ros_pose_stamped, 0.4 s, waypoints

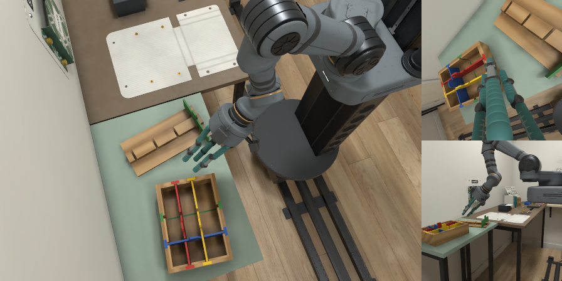R 557 175 126, 67 12 -74, 9 -99 -8, 32. Base. Camera 601 475 1024, -11 -36 -93, -95 32 -1
pose: {position: {x: 0.5575, y: 0.1753, z: 0.1261}, orientation: {x: -0.931, y: -0.030, z: -0.359, w: 0.054}}
gripper: {position: 0.0321}
base: {forward: 0.0000, left: 0.0000, turn_left: 0.000}

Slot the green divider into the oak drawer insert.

pose: {position: {x: 0.5398, y: 0.1266, z: 0.1247}, orientation: {x: -0.921, y: 0.177, z: -0.345, w: -0.028}}
base: {forward: 0.0000, left: 0.0001, turn_left: 0.000}
